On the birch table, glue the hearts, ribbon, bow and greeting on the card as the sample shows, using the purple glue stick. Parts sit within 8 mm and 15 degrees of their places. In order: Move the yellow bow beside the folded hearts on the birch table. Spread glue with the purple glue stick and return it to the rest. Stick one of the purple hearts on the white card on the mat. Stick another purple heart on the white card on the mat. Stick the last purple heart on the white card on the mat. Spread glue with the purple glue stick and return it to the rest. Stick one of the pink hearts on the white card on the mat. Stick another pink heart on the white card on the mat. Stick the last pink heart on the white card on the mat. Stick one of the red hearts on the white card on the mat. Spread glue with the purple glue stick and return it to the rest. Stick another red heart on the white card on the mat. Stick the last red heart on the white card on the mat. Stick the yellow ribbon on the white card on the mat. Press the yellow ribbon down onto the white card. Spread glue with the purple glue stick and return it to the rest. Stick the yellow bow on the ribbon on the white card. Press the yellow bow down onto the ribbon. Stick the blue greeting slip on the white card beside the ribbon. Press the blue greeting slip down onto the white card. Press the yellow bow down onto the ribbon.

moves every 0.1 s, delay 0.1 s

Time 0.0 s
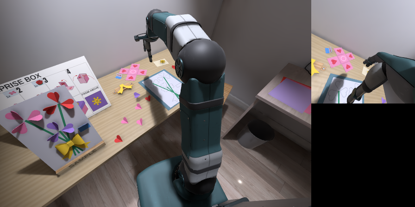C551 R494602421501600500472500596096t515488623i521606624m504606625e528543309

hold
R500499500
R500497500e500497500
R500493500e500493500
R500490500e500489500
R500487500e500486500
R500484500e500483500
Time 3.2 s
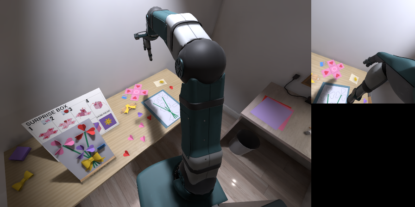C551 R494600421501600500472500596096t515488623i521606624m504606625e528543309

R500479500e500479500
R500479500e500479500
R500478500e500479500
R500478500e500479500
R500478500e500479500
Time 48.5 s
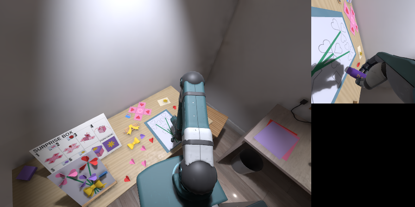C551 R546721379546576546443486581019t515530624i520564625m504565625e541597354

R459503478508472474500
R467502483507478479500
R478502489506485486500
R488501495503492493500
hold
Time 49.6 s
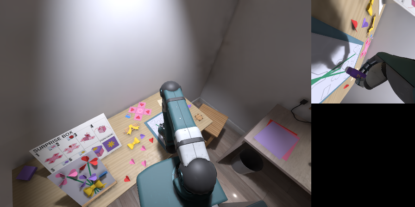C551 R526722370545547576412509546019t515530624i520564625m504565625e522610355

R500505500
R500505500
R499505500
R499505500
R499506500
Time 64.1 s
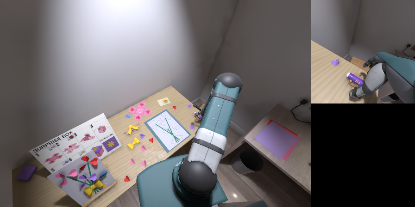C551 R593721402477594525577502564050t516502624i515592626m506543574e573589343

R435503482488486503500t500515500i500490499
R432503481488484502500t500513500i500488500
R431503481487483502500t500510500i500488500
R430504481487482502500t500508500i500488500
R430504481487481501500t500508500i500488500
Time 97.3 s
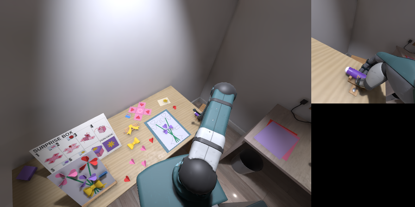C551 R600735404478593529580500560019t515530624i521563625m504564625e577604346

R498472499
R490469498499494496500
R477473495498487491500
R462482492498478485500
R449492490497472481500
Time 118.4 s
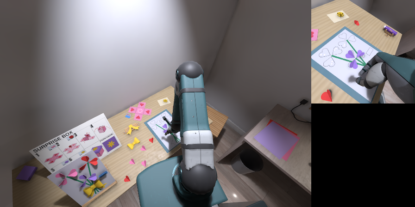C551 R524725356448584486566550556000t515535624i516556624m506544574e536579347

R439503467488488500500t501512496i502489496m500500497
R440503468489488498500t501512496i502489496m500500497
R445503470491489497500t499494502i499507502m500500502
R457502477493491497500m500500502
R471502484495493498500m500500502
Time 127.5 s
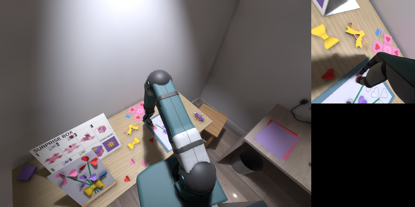C551 R496727374541584465441554560002t515534624i516560625m507543569e508586345

R501501463497542502500m499501503
R501501462497542502500
R501501461497542502500m500500501
R501501460498541502500m500500501
R501500460498540502500
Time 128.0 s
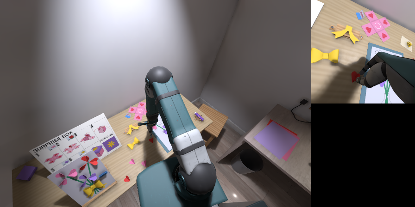C551 R495727354500583444495556583002t515534624i516559625m506544573e508581342

R501500459497540501500m500499501
R501501459497539501500
R500501459498537501500
R500501458498535501500
R499501458498533500500
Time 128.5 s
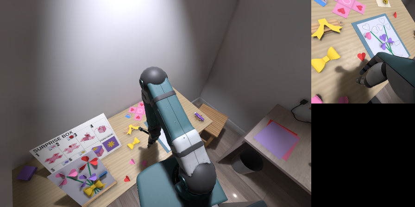C551 R494727333461581455548559565002t515534624i516559625m506543574e502580338

R499501458498532500500
R499500459498529500500
R498500460498526499500
R498501465498521499500
R499501474499515499500
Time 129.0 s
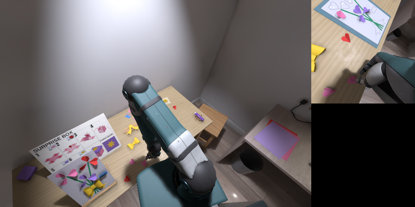C551 R493727312443580480574561528002t515534624i516559625m506543574e486583329

R500500486500509500500
hold
R500500499
hold
hold
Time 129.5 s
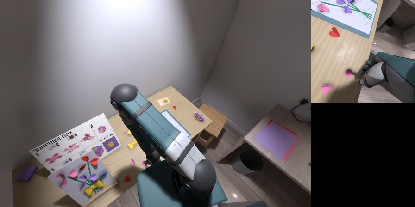C551 R493727305441580488578560516002t515534624i516559625m506543574e479585323

R500501502
R500502504
R498506508500499500500
R497510512500498500500
R496512514500497500500
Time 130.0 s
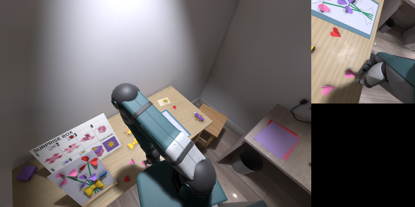C551 R492729307441580488578560517002t515534624i516559625m506543574e480586324

R496513513
R496513508500498500500
R495512504
R496511500
R496510499
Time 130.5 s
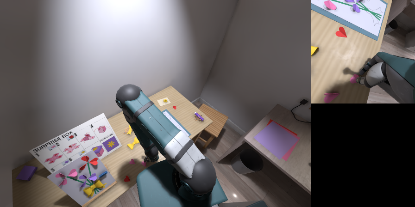C551 R490735312442580485577560520002t515534624i516559625m506543574e481592328

R497508499
R498505500
hold
hold
Ri500501500
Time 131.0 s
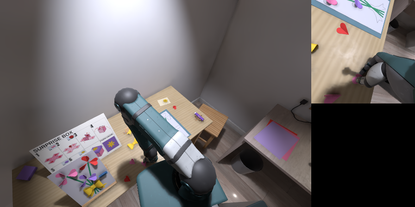C551 R489739312441580486577560520002t515534624i516559625m506543574e479595328

hold
Rt500505500i500496500
hold
Rt500505500
R500501500t501505500i501495500
Rt500504500
R500500500t500502500i500497500
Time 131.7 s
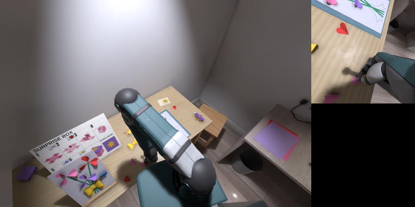C551 R489739312441580486577560520000t515540625i516554626m506543574e479595328

R500498500t501506498i501496498m500500499
R500492499t501509497i501493497m500500497
R501485500500501500500
R503478505500504500500t501508497i501491497m500500497
R506474513499510499500m500500497
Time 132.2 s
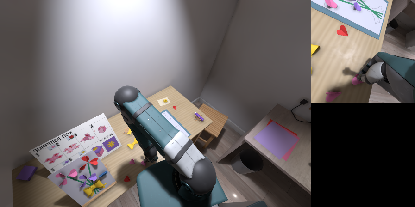C551 R489735312441580486578560519000t515542624i516553625m506543571e480592327

R512480530499521499500m500500497
R517489546498530498500m500500497
R520496557498536498500
R521500563498538498500t501509497i501492497m500500497
R521502564497537498500
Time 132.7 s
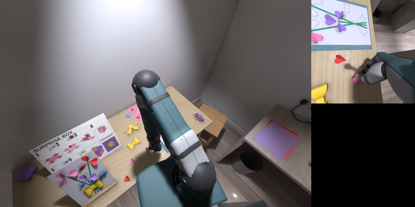C551 R497727334443581512579558479000t515542624i516553625m506543567e496580335

R521502565497535497500m500500497
R520502566497533497500
R520502566498532497500
R519502565498530497500m500501498
R518502561498527497500
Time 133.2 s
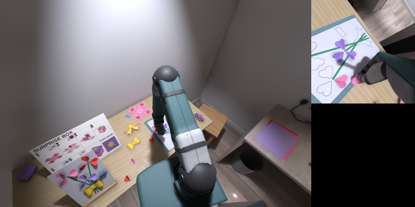C551 R509729369463585538554552434000t515542624i516553625m506544564e515582345

R514501549499521498500
R509501533500514499500
R504500516500507499500
hold
R499500501
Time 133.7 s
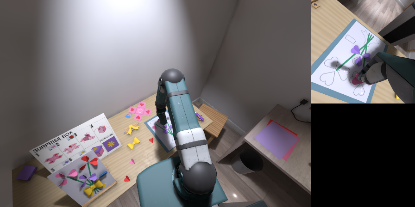C551 R515729388477587544535549420000t515542624i516553625m506545563e521589350

hold
R500500500
R500500499
R500502499
R500505500
R499511500
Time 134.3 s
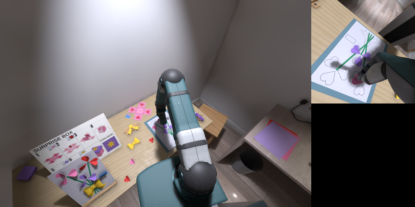C551 R514729388477587544535550421000t515542624i516553625m506545563e521590350

R499516501
R499516501
R500514500
R500510500
R500506500
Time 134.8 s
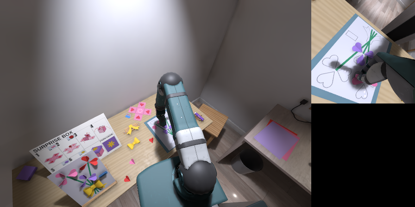C551 R514736389477587544535550421000t515542624i516553625m506545563e521596352

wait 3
R500502500
hold
R500502500
hold
hold
R500500500
hold
hold
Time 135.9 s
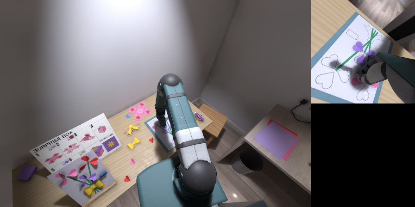C551 R514738389477587544535550421000t515542624i516553625m506545563e520597352

hold
R500500500
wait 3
Rt501508498i501493498
Rt501503499i501497499
Rt500499500i500501500
Rt500497500i500503500
Rt500495500i499505500
Rt500493500i499506500m500499503
Rt500495500m500500504
Rm500498506
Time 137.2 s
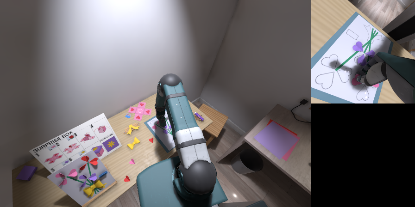C551 R514738389477587544535550421000t515537625i516558625m506544563e520597352

Rm500500507
Rm500500504
R500501499m500501504
R501498498
R502492496i499502501
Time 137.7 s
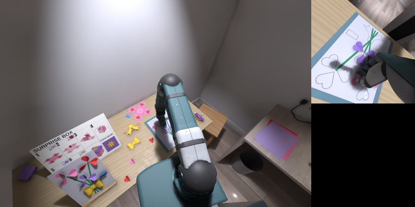C551 R514738389477587544535550421002t515534624i516559625m507544571e520597352

R501484494500499500500m500500502
R500477491500497500500
R494477482500491501500
R485481470501483502500i500499499
R477489458502474503500
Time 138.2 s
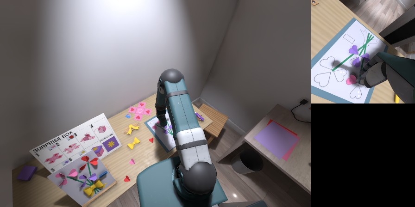C551 R513730384474586543539550423003t515534625i515561626m507544574e520588349

R472496450502467503500
R470500445501463503500
R470501444501462503500
R469501445502460503500
R469501446502459503500
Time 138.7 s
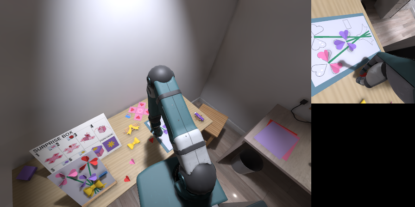C551 R498727357449583522572555458003t515534625i516560625m507544574e508580341

R469501446502457503500
R468500447501456502500
R468500448501456502500
R468501450502457502500
R473501457502462502500
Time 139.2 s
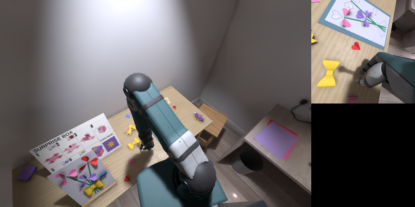C551 R481727327444581481578559522003t515534625i516560625m507544574e488579328

R480500469501472501500
R488500483500484501500
R495500494500493501500
R499500499
R500500500500500500500
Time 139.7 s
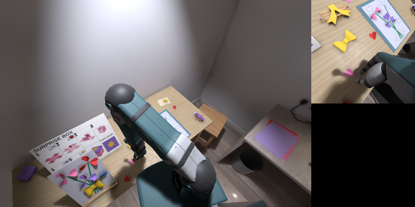C551 R472727312455580460559560554003t515534625i516560625m507544574e478580317

hold
R500501501
R499502502
R496504505500499500500
R493508509500498500500
R490511511500498500500
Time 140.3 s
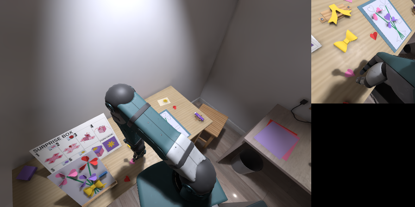C551 R472728312455580459559560554003t515534625i516560625m507544574e477581318

R490513511500498500500
R491513507500498500500
R493513503
R496512499
R497511497
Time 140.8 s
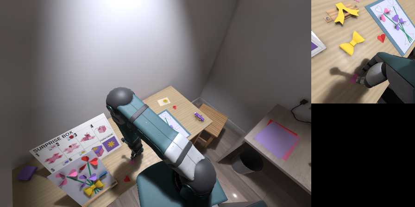C551 R467735317457580458557560556003t515534625i516560625m507544574e476587320

R498508497
R499505498
R499503499
hold
hold
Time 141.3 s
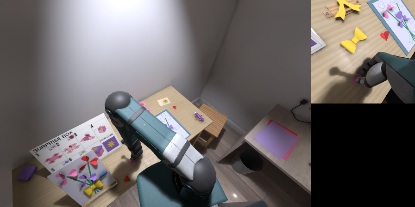C551 R466739315457580458557560556003t515534625i516559625m507544574e473591319

Rt500502500
Rt500505500i500497501
Rt500505500
Rt500505500i500496500
Rt500505500i501493500
Rt500502499i500496499
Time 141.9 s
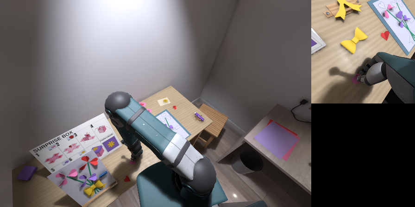C551 R466739315457580458557560556000t515539625i516555626m507544574e473591319

R500501500t501506498i501493498m500500498
Rt501508497i501492497m500500497
R500500500m500500497
R501496500m500500497
R501492500m500500497
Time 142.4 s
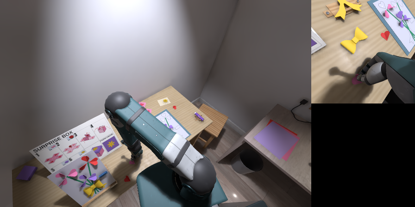C551 R466739315457580458557560556000t515541624i517552625m507544571e473592319

R501484502m500500497
R503477504m500500497
R508476514500502500500
R516481528500504500500m500500497
R521488544501505501500
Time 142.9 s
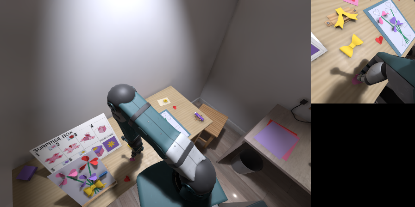C551 R468729320456580459558560555000t515541624i517552625m507544567e478583320

R526496555501505501500m500500497
R528501561501504501500
R529503561501504500500
R528502562m500501498
R528502562502501500500
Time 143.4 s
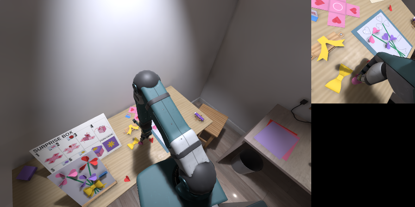C551 R481728349452580464562560551000t515541624i517552625m507544564e497581336

R528502562502499501500
R528502562502498500500
R527502562502497500500
R527502559502497500500
R523501549502497500500
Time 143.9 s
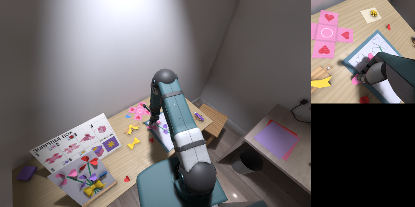C551 R496729382453581464560559554000t515541624i517552625m507545562e514588347

R516501536502497500500
R509500520
R504500507
hold
R500500500
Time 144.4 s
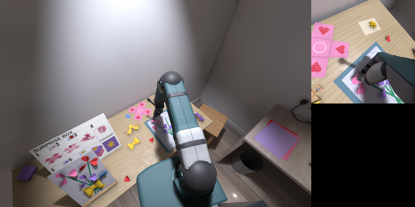C551 R502729395454582464558558557000t515541624i517552625m507545562e521594351

hold
R499501500
R499503500
R499509500
R499515501500499500500
R499517501
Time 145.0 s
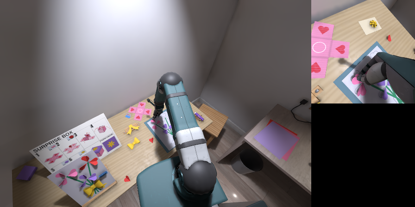C551 R501732395454582464558558557000t515541624i517552625m507545562e521595352

R499515500
R499512500
R500508500
hold
R500501500
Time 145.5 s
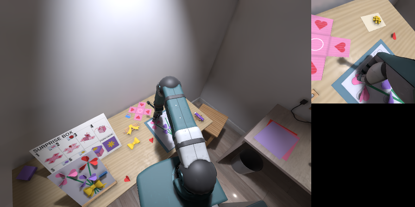C551 R501738395455582464558558558000t515541624i517552625m507545562e520602353

hold
hold
R500501500
hold
R500502500
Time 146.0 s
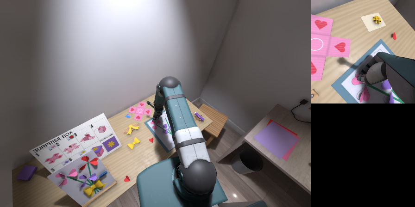C551 R501738395455582464558558558000t515541624i517552625m507545562e520602353

hold
R500501500
hold
Rt501506498i501496498
Rt500502500i500499500
Rt500499500i500501500
Rt500497500i500503500
Rt500495500i499505500
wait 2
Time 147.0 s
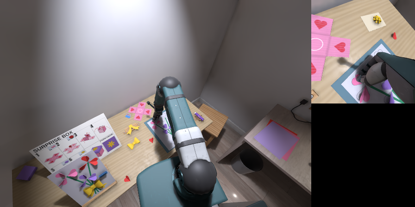C551 R501739395455582464558558558000t515537625i517554625m507545562e520602353

hold
Ri499504501
hold
Ri499505501
R501500500
R501498501i499505501
R502493502i499505501
R504487503
R504479499500502500500i500501500m500499503
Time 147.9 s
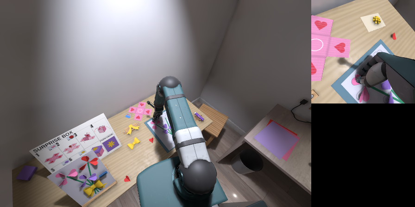C551 R501737396455582464558558558002t515535625i516559625m507545562e520601353

R504475491499504500500i500499500m500499504
R503479473498510500500m500499508
R503486454498517501500
R503494438498521501500m500500504
R502499430497523500500m500500502
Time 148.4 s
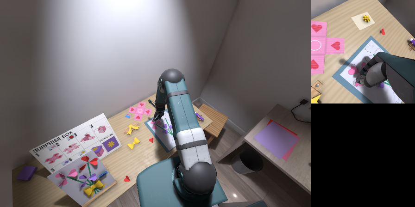C551 R503727386449581470565559548002t515535625i516560626m507544570e521588349

R502501429496523500500m499500502
R502501433497521500500
R502501447498515500500m500500502
R501500464498510500500m500500502
R501500482498505500500
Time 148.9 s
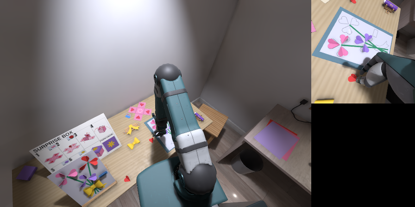C551 R504727352441580488578560519002t515535625i516559626m506544572e515580344

R500500494499502500500
hold
hold
R500502502
R500503504
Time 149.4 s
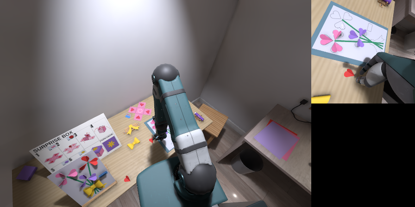C551 R504727348441580490579560514002t515535625i516559626m506544574e514580343

R499506508500499500500
R498510512
R496513514
R496514513
R496513508500499500500
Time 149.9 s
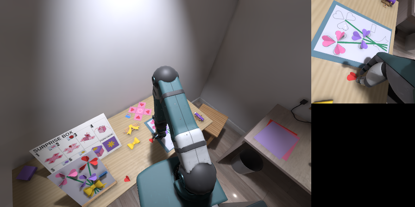C551 R503731352441580489579560515002t515535625i516559626m506544574e514584345

R496512503
R496511500
R496510500
R497507499
R498505499
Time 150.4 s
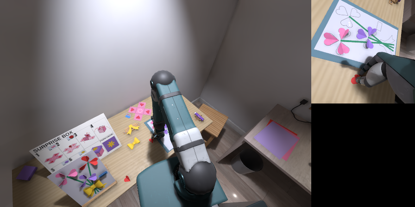C551 R501738354441580489578560515002t515535625i516559626m506544574e512590347

hold
hold
hold
Rt500506500i500496501
hold
Rt500506500i501494500
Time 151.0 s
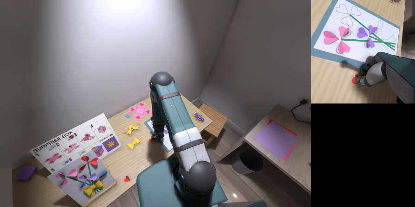C551 R501739354441580489578560515000t515537625i516556626m506544574e511591348

Rt500503499i501495499
Rt501507498i502491497m500500499
R500501500t501509497i502489497m500500497
Ri501491497
R500499500t501509497m500500497
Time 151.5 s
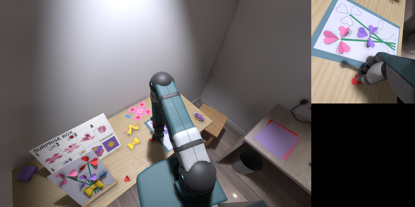C551 R501739354441580489578560515000t515540625i517552626m506544572e511592348

R500494500m500500497
R500488500m500500497
R501480502500498500500
R503475504500495500500m500500497
R505476512501487500500
